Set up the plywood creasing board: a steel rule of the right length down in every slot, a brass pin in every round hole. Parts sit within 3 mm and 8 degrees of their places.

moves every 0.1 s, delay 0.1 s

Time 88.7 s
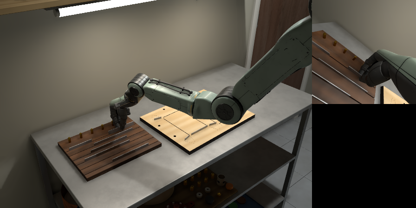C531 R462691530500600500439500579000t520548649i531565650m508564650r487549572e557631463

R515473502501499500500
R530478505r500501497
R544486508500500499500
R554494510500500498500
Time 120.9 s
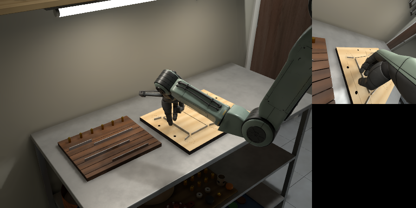C531 R511683523506600500516500599016t519538649i531573650m508574650r487549580e579643447

R468500469499478502500
R467500469499478502500
R467501469499479502500
R467500469499479503500
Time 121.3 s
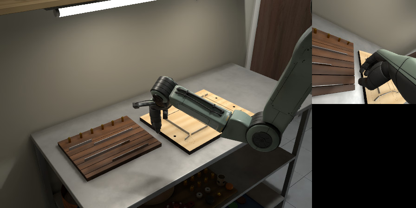C531 R496684509504600501483500598016t519538649i531573650m508574650r487549580e580643444

R468500470499479503500
R471500472499480502500
R474500475499482502500
R477503479499485502500
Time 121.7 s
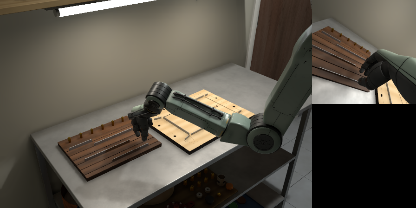C531 R482684496502600501453500588016t519538649i531573650m508574650r487549580e579643442

R482507484499488501500
R488511489499492501500
R493513494499496501500
R498509498
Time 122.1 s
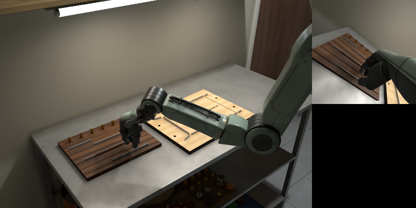C531 R475687490500600500440500580016t519538649i531573650m508574650r487549580e578643442

hold
R500500501
hold
R500500500
